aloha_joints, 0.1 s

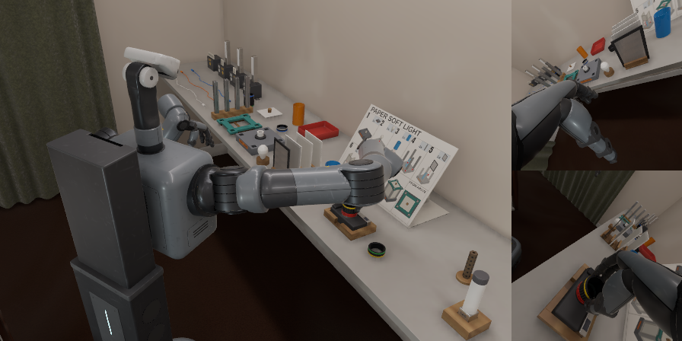R joints 74 89 -84 96 133 -52 -63, 556 -346 83, 0 -1 -100, 39 92 -1, 44, tips 18 17 123, 26 79 125, 6 78 124, -13 41 57. L joints 14 21 -11 143 14 -115 29, 456 207 170, 0 0 -100, -100 0 0, 96, tips 17 13 122, 29 -106 123, 6 -107 125, -18 -107 121. Torso joints 592. Base. Camera -591 -727 902, 72 47 -51, 55 -84 0
[0.248, 0.375, -0.196, 2.500, 0.245, -2.013, 0.506, 1.00, 0.017, 0.013, 0.122, 0.029, -0.106, 0.123, 0.006, -0.107, 0.125, -0.018, -0.107, 0.121, 1.283, 1.558, -1.473, 1.670, 2.328, -0.905, -1.091, 0.46, 0.018, 0.017, 0.123, 0.026, 0.079, 0.125, 0.006, 0.078, 0.124, -0.013, 0.041, 0.057, 0.592, 0.000, 0.000, 0.000]

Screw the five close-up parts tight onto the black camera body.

[0.252, 0.375, -0.199, 2.496, 0.244, -2.013, 0.507, 1.00, 0.017, 0.013, 0.122, 0.029, -0.106, 0.123, 0.006, -0.107, 0.125, -0.018, -0.107, 0.121, 1.387, 1.661, -1.646, 1.868, 2.093, -0.611, -0.586, 0.30, 0.017, 0.029, 0.121, 0.025, 0.071, 0.124, 0.006, 0.071, 0.123, -0.013, 0.042, 0.057, 0.592, 0.000, 0.000, 0.001]
